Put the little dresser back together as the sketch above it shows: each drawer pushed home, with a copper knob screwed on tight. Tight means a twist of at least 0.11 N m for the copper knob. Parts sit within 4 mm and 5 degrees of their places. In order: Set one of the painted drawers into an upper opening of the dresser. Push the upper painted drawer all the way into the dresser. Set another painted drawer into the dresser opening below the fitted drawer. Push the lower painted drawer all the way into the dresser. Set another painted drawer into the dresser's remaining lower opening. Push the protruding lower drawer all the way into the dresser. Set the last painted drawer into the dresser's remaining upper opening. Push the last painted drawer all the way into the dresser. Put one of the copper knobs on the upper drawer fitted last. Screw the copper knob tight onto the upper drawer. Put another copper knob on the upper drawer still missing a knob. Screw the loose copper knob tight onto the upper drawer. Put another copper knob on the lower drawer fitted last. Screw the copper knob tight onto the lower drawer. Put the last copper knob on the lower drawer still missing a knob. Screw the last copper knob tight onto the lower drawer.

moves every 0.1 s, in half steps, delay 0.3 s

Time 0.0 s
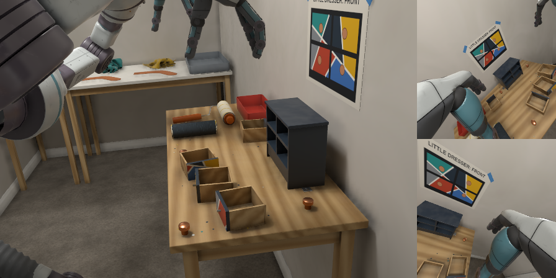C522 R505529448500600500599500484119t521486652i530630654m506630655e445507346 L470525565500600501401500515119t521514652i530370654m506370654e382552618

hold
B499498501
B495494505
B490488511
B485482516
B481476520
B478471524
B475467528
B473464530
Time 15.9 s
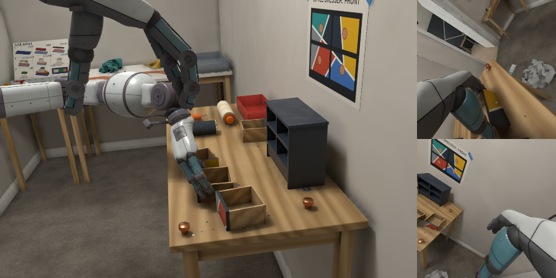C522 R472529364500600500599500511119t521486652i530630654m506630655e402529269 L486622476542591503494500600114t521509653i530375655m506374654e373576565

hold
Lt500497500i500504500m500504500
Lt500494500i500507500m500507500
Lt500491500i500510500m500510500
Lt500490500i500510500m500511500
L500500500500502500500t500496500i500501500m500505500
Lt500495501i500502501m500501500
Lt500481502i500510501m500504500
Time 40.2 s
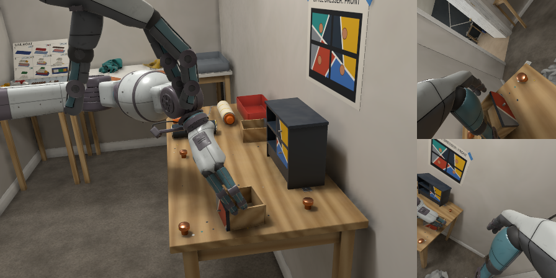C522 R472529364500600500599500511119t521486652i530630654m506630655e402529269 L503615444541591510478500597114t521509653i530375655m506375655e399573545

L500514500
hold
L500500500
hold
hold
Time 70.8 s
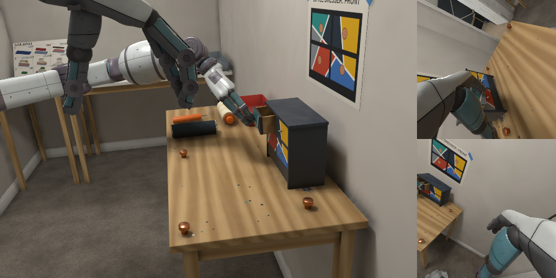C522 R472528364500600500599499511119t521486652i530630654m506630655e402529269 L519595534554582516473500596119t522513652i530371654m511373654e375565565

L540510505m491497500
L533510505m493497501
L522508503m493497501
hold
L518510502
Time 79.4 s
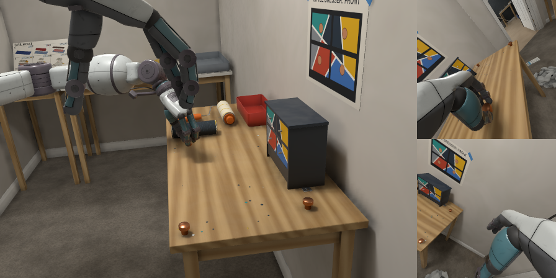C522 R472528364500600500599500511119t521486652i530630654m506630655e402529269 L473614535525597504440512579016t522460652i535424655m509425654e338565580

L544476474526534460500t502481494
L544480474530532462500t502480494i498511497
L546482473532530461500
L548484474535528461500
L550484475536526459500
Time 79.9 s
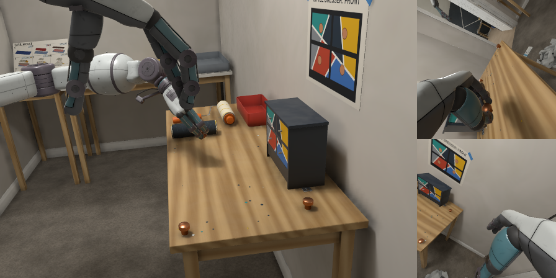C522 R472529364500600500599500511119t521486652i530630654m506630655e402529269 L486605528560580508474509596016t522461653i534424655m509425654e341566579

L552486475538522460500t502481494i498510496m499508497e530506491
L554488476540520461500
L558488473542518461500
L560492477544514462500
L565494478543510464500t502479493i498512496m500509496
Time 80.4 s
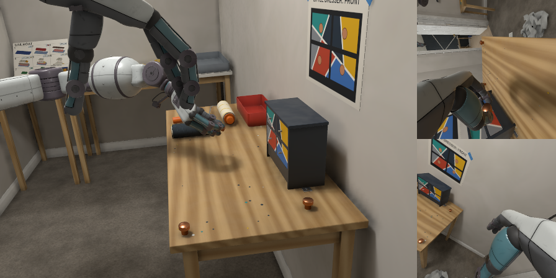C522 R472529364500600500599500511119t521486652i530630654m506630655e402529269 L500600522586551511498482598016t522461653i534424655m509425654e349569577

L566494483540508464500t502478493m500510496
L565496488535504468500e544508481
L562498493531502475500
L550498497520500484500
L535502501510500492500
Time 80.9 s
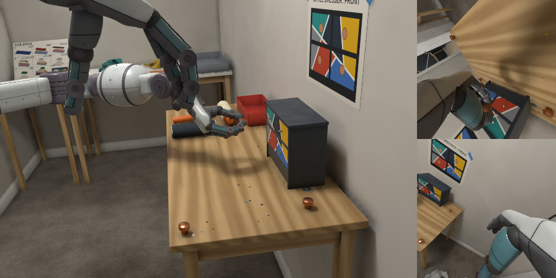C522 R472529364500600500599500511119t521486652i530630654m506630655e402529269 L517596516598515512498447585016t522461653i534424654m509425654e359572572

L518500505
hold
hold
hold
hold
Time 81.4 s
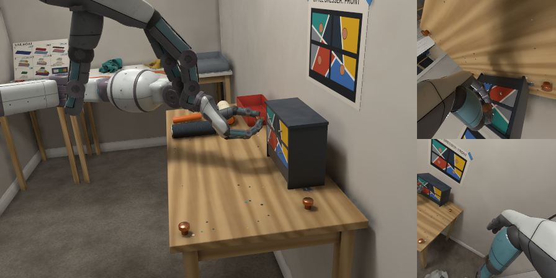C522 R472529364500600500599500511119t521486652i530630654m506630655e402529269 L528595515599500511491435576016t522461653i534424654m509425654e368574568

L503500499
L507500500498498499500
L509500501
L509500501
L511498502
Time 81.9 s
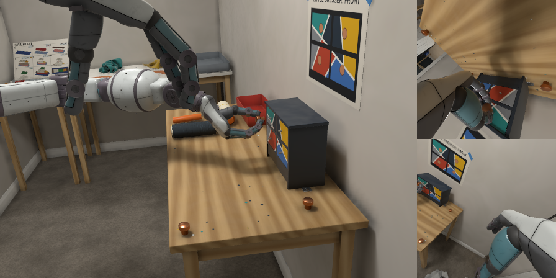C522 R472529364500600500599500511119t521486652i530630654m506630655e402529269 L528595515599500512491435576016t522461653i534424654m509425654e368574568

L513500502
L513500502
L513500502
hold
hold
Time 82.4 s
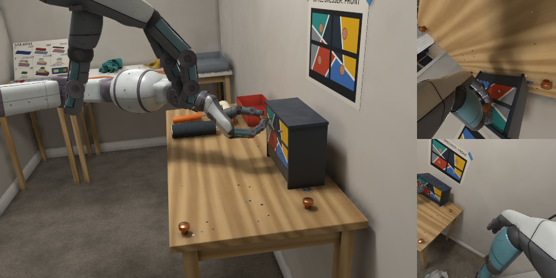C522 R472529364500600500599500511119t521486652i530630654m506630655e402529269 L531595516599499512490436576016t522461653i534424654m509425654e370574567

hold
hold
L501500498528500504500
L501500498559500508500
L501500498583500511500e537460484
L501500498595498512500
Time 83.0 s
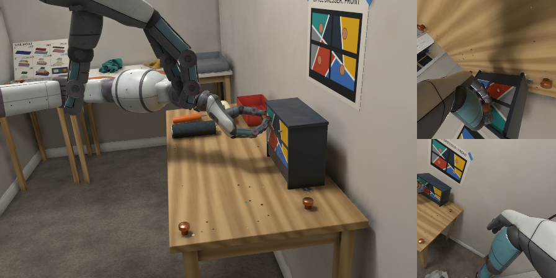C522 R472529364500600500599500511119t521486652i530630654m506630655e402529269 L532595516599499512490436576016t522461653i534424654m509425654e371575566

L501500498599498512500
L501500498599498512500
L503500499601498513500e556466462
L501500498602496512500
L501500498601496511500
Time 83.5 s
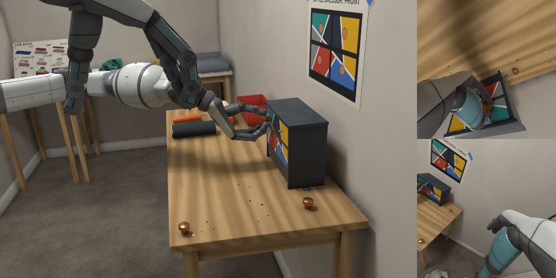C522 R472529364500600500599500511119t521486652i530630654m506630655e402529269 L533595515599499511497401516016t522461653i534424654m509425654e380567562

L502500497601498511500
L501500498601498511500e551476455
L501500498601498511500
L501500498601498511500
L501502498601498511500
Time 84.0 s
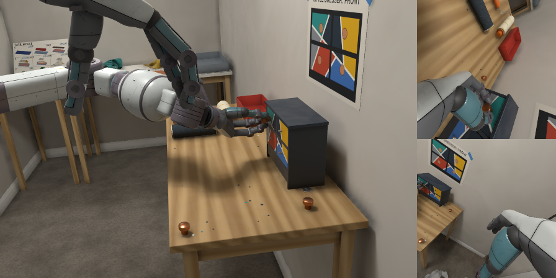C522 R472529364500600500599500511119t521486652i530630654m506630655e402529269 L533595515599500511507426433016t522461653i534424654m509425654e393560553

L500502500601498511500t501479493m500509496e533482464
L500502500594498509500
L500500500561500506500
L500502500525500502500
hold
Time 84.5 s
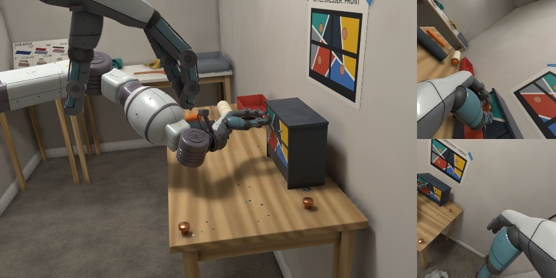C522 R472529364500600500599500511119t521486652i530630654m506630655e402529269 L533595515599500511511507401016t522461653i534424654m509425654e402555543

hold
hold
L500500500497500501500t501484495i499509497m499507497
L500500500496500499500t500494498i500503499m500502499
L500500500491500499500t500501500i500499500m500499500
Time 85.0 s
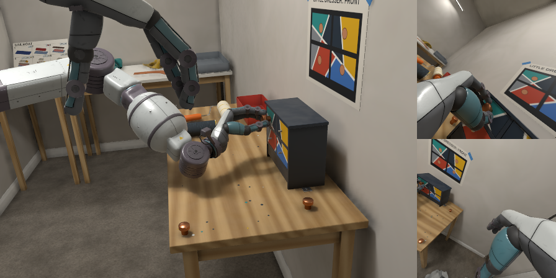C522 R472529364500600500599500511119t521486652i530630654m506630655e402529269 L533595515599499511511534407016t522461653i534424654m509425654e404553541

L500500500482500498500
L500498500451500494500t500501500i499499500
L498498499418500490500i499499500m500499500e480514523
L497498501401500488500t501502500i500497500m500497500
L498498499395502489500t501503500i500496500m500496500
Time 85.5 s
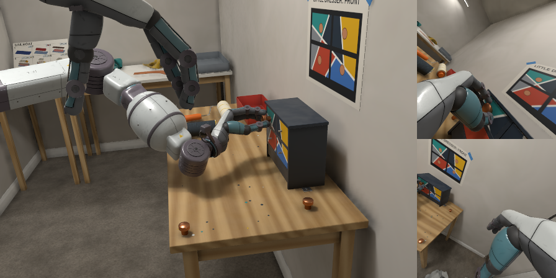C522 R472529364500600500599500511119t521486652i530630654m506630655e402529269 L533595515599499511511524404020t521463653i534422655m509423654e404554541

L499498502395502489500e459514540
L499498502398502488500i500498500m500497500
L499498502398502488500
L499500502397502490500i500499500
L501500503397502490500e447520542
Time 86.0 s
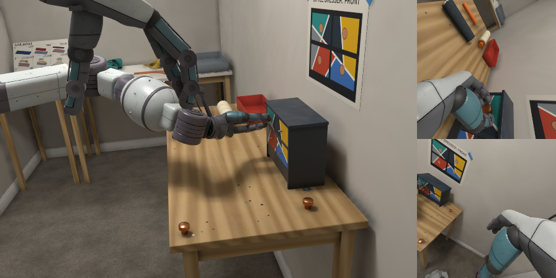C522 R472528364500600501599500511119t521486652i530630654m506630655e402529269 L532595515599499512509438422027t522466653i534418655m509419654e396559549

L501500503398502488500
L499500504398502488500
L498502503398504488500
L499502502396504487500e446532532
L501502503399504487500
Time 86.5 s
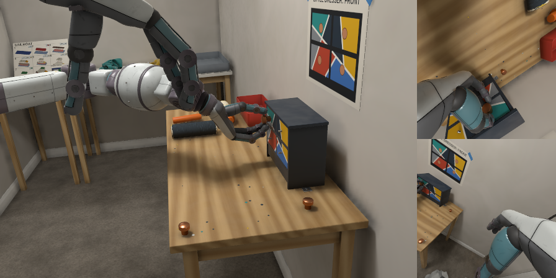C522 R472529364500600501599500511119t521486652i530630654m506630655e402529269 L532594515599500514499400504029t522467653i534417655m509417654e384565559

L501502503412502488500
L499504504427502488500
L500504500434502491500
L502506501442502491500
L502506501446502491500e485574490
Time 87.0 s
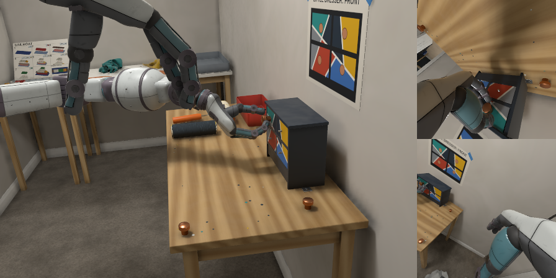C522 R472528364500600500599500511119t521486652i530630654m506630655e402529269 L532594515599501513490439579029t522467653i534417655m509417654e372574566

L500508500449502490500
L499504497451500492500
L499508497448500492500
L501504496442500491500e495630442
L501508498440500489500
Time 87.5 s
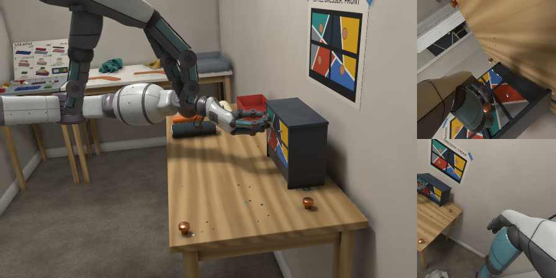C522 R472529364500600500599500511119t521486652i530630654m506630655e402529269 L532595516599501512488488599029t522467653i534417655m509417654e367590565

L500506500453500491500
L500508500477500495500
Lt499500500
hold
hold
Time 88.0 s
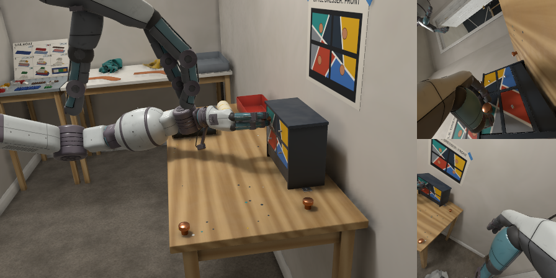C522 R472529364500600500599500511119t521486652i530630654m506630655e402529269 L532595516599501511489534593029t522467653i534417655m509417654e366618552

hold
L501502498
L501502498
hold
hold
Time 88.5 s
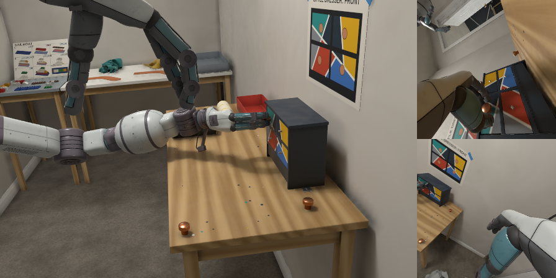C522 R472529364500600500599500511119t521486652i530630654m506630655e402529269 L532595516599500512489535593029t521467653i534417655m509417654e366621550

hold
Lt500497500i500504500m500503500
Lt500496500i500505500m500505500
Li500505500e501506496
L500500500503500499500t500497500i500505500m500505500
Lt500497500m500499500e500506493
L500500500506500502500i500502499m500502499e501502496
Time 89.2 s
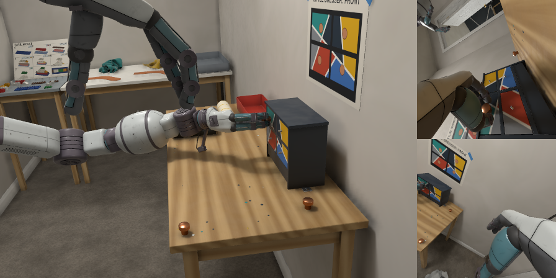C522 R472529364500600500599500511119t521486652i530630654m506630655e402529269 L532596516599500512489534593023t521464653i534421655m509420654e366621550

L501500498519500503500t501487496i499506498m499507497e502476516
L502498497540500505500t502479493i498510496m499511495
L501498498558500507500e502406559
L501496498568500509500t502479493i499509497m500510496e508390558
L501498498572500511500t502476492i498510497m500511496
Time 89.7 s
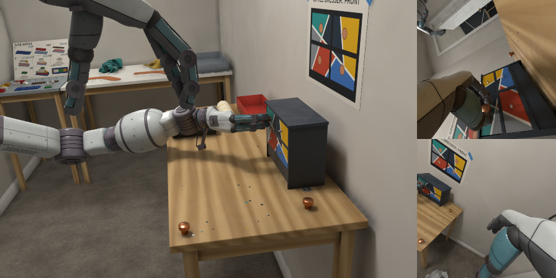C522 R472529364500600500599500511119t521486652i530630654m506630655e402529269 L532596516599500512488524596017t522462653i534425654m509423654e366621550

L501498498576500512500t501477492
L501498498578502513500t501474491i498511496m499512495
L502498497582502513500t501470489i498513496m499513495
L503498495596500515500t501471489
L503498495607498515500t501472490i498512496
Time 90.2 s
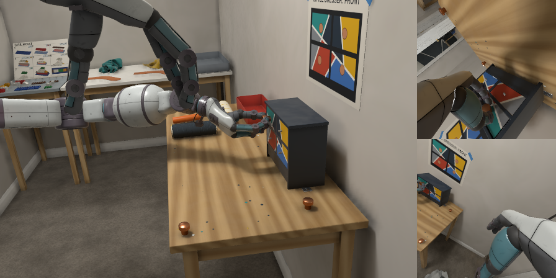C522 R472528364500600500599500511119t521486652i530630654m506630655e402529269 L533595516599499512488462592016t523461653i533426654m509424654e368594563

L503498495612498516500t501474491i498511496m500512495
L503498495612498516500t500475491i498510496m500511495e556456472
L503500495612498516500t500477493i498509497m500510496
L504500493608498513500t500479493e559458465
L504500493601498513500t499479493i499508497m499509496e555460464
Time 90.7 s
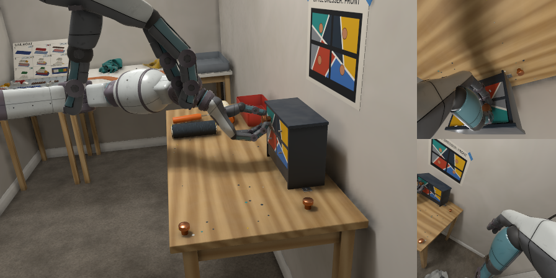C522 R472528364500600500599500511119t521486652i530630654m506630655e402529269 L533595516599499511496403526016t523461653i534426654m509424654e377579562

L504502493593498511500t499480493e550470463
L503502495597498513500
L503504495604498513500t500478493i498509497m500510496
L503506495611498513500t500475491i498510496m500512495
L503506495611498513500e536482466
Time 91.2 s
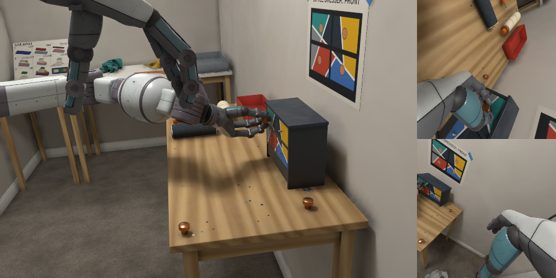C522 R472528364500600500599500511119t521486652i530630654m506630655e402529269 L533594515599499511506421439016t522461653i534426654m508424654e390569554

L502506497611498513500
L502506497611498513500t500474491i498511497
L501506498580500509500m499513495
L501506498537500505500
Lt500475491i498511496m500512495
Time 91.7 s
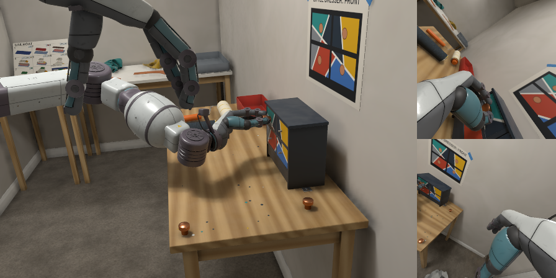C522 R472529364500600500599500511119t521486652i530630654m506630655e402529269 L533594515599499511511508401016t522461652i534426654m509424654e399564546

Lt499477492i498510496
Lt499480493i498509497m500510496
Lt499491497i499504499m499505498
L502504501497500501500t501500500i500500501m499500500
L502504501493500500500t500501500i500499500
